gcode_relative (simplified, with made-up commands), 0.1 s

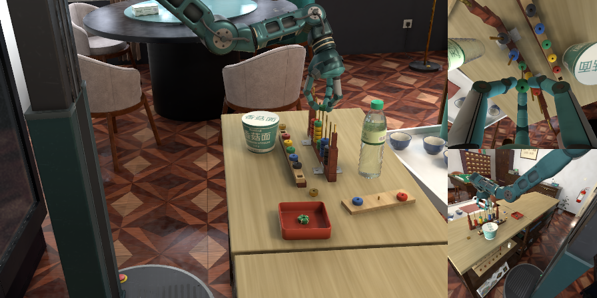R 602 23 965, -1 0 -100, -45 89 0, 22, tips 0 -20 152, 17 10 152, -16 9 152. Base. Camera 222 -1224 1492, 6 89 -46, 100 -9 -4

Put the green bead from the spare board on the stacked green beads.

G91 G1 X0.0 Y0.0 Z-11.8 A0.0 B0.0 C0.0 S7.0
